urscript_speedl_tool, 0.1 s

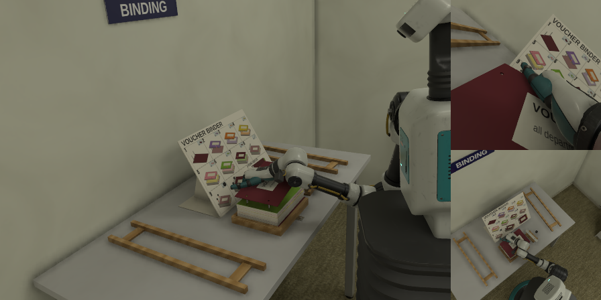R 19 643 1200, -36 92 12, -85 -38 37, 0, tips 63 97 79, 22 46 60, 5 46 58, -12 44 53, -29 44 51. Base. Camera 696, -3 36 93, 100 9 0

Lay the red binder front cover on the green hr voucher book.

speedl(in_tool([-0.002, -0.008, 0.023, 0.00, 0.00, 0.00]), a=5)
rq_move(255)
set_thumb([0.000, 0.000, 0.000])
set_index([0.000, 0.000, 0.000])
set_middle([0.000, 0.000, 0.000])
set_ring([0.000, 0.000, 0.000])
set_little([0.000, 0.000, 0.000])
set_base([0.000, 0.000, 0.00])
